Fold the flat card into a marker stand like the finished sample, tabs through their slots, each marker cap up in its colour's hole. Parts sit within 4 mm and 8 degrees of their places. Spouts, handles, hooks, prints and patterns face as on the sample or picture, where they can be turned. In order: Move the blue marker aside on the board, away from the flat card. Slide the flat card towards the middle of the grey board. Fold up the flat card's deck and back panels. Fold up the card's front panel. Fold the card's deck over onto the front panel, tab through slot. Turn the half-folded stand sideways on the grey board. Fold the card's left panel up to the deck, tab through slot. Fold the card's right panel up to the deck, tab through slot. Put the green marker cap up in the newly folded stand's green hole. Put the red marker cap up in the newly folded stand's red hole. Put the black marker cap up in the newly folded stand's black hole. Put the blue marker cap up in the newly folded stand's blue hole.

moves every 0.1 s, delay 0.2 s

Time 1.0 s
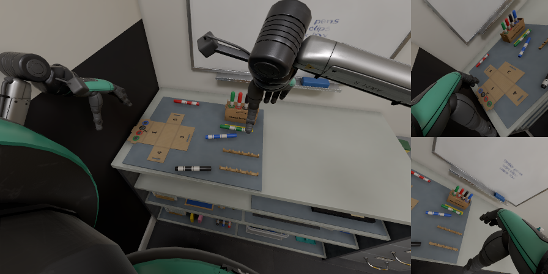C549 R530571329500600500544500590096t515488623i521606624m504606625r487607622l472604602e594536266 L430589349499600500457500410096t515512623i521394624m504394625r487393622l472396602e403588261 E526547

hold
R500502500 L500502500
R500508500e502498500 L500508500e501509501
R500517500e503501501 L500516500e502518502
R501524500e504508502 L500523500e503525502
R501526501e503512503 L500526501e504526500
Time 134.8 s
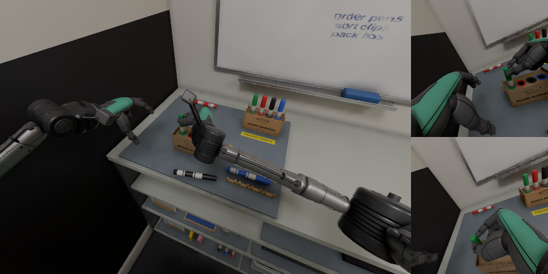C544 R484588362430546555562502578005t514531624i516557626m507544565r490542557l479541552e577581280 L452588351533591526480533408091t515506624i523400625m506400625r490460566l479460559e389574247 E498536

Rt500498500i499502500
Rt500498500i499502500
Rt500497500i499503500
Rt501492500i499511499m500499503r500499502l500499502
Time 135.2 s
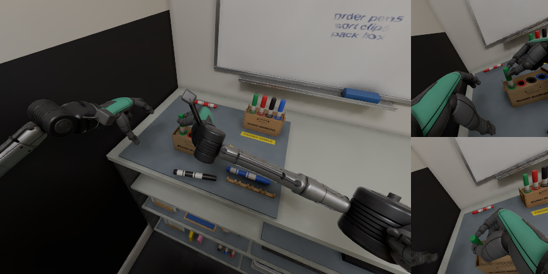C544 R484588362430546555562502578008t513529624i516559626m507544565r490542557l479541552e577581280 L452588351533591526480533408091t515506624i523400625m506400625r490460566l479460559e389574247 E498536

Rt501494500m500499505r500497504l500499504
Rt502497500m500500504r500499506l500499503
Ri500503500m500501504
Rt501501500m499501503r500501503l500500502
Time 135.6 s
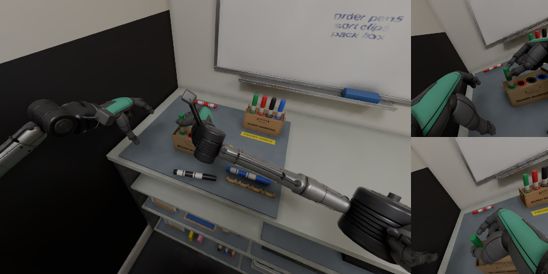C544 R484588362430546555562502578017t514523624i515567625m507543568r490541559l479540554e577581280 L452588351533591526480533408091t515506624i523400625m506400625r490460566l479460559e389574247 E498536

Rr500500502
Rm500500502r500500502
Ri500499500m500500502l500500502
Rr500500501
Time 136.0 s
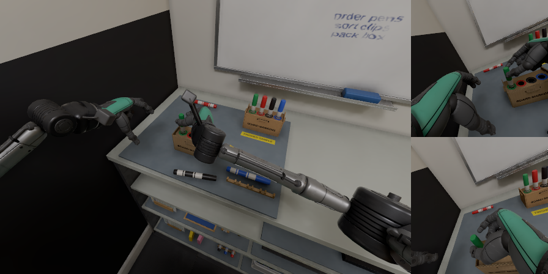C544 R484588362430546555562502578019t515523624i515571625m506544572r490541565l478540557e577581280 L452588351533591526480533408091t515506624i523400625m506400625r490460566l479460559e389574247 E498536

Rm500500502
hold
R501499499l501499501 L501498501501499500500
R502498498 L503494503501499501500
R505497497500500499500 L508489507500498503500
R508495495500499498500e510495500 L513482513499497505500
R513494495500497495500e517491500 L517477516499496506500
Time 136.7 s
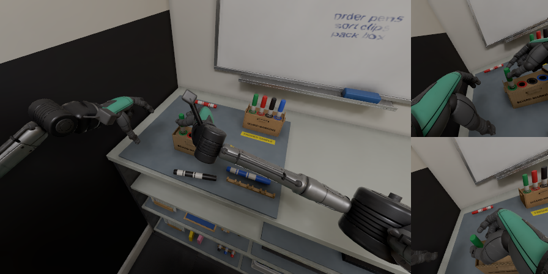C544 R485588362430546555562502578019t515523624i515570625m506544574r490541566l479539559e577581279 L453587352533591527481534408091t515506624i523400625m506400625r490460566l479460559e389574248 E498536

R518494497501493490500e522486500 L519473518500495507500
R521497500501488483500e528480501 L517476516500495506500
R524497503502483476500e531472503 L512483510500497504500
R526499505502480472500e531467503 L506492505
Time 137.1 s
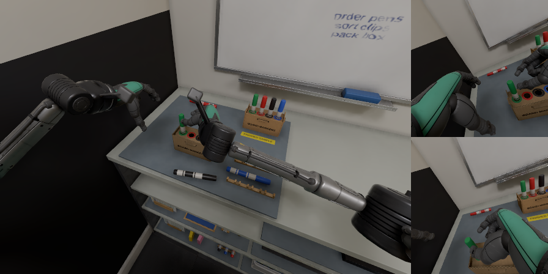C544 R491586360432553550556494582019t515523624i515570625m506544574r490541566l479539559e587576280 L459578359522594527484531406091t515506624i523400625m506400625r490460566l479460559e398574263 E498536

R526499506503479470500e527465503 L502496502500499501500
R526499506503479470500
R526500506502479470500
R524500506502480472500
